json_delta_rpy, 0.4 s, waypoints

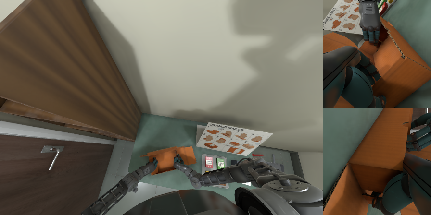R 137 -124 848, 78 -13 -61, 16 99 -1, 0, tips 10 37 123, 17 47 124, 6 45 62, -11 43 55. L 135 85 875, 37 -13 -92, -3 99 -15, 28, tips 14 -27 122, 21 -69 124, 4 -71 124, -12 -73 122. Base. Head -12 69. Camera 215 -11 1809, 35 -8 -93, -21 -98 0

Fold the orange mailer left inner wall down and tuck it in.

{"right": {"position": {"x": 0.7, "y": -3.4, "z": -9.7}, "rotation": {"roll": -0.8, "pitch": -0.9, "yaw": 0.1}, "thumb": {"thumb_x": 10.3, "thumb_y": 40.9, "thumb_z": -24.1}, "index": {"index_x": 8.2, "index_y": -35.9, "index_z": -26.8}, "middle": {"middle_x": 0.8, "middle_y": -0.3, "middle_z": 0.6}, "ring": {"ring_x": 0.5, "ring_y": -0.5, "ring_z": 0.4}}, "left": {"position": {"x": 0.7, "y": -1.7, "z": -12.7}, "rotation": {"roll": 2.9, "pitch": 0.2, "yaw": 1.5}, "grip": 0.09, "thumb": {"thumb_x": 2.3, "thumb_y": -9.4, "thumb_z": -1.0}, "index": {"index_x": -0.3, "index_y": 4.1, "index_z": -0.4}, "middle": {"middle_x": 0.0, "middle_y": 1.5, "middle_z": 0.1}, "ring": {"ring_x": 0.0, "ring_y": 4.2, "ring_z": 0.0}}, "base": {"forward": 0.0, "left": -0.1, "turn_left": 0.0}}
